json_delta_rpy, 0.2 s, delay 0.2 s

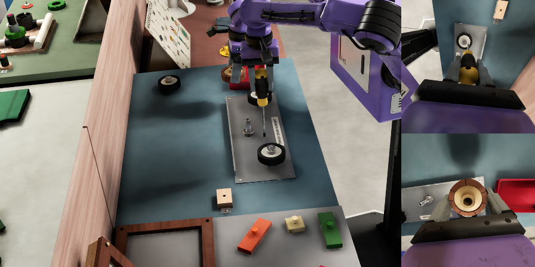R 405 -292 129, 20 -3 -98, -17 -99 -1, 78. L 417 56 277, 0 0 -100, 96 -28 0, 35. Base. Camera 819 1413 1123, -13 -81 -57, -97 23 -10

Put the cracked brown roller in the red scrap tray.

{"right": {"position": {"x": -26.4, "y": -36.5, "z": -4.1}, "rotation": {"roll": 0.0, "pitch": -0.5, "yaw": -7.2}, "grip": 0.73}, "left": {"grip": 0.26}}
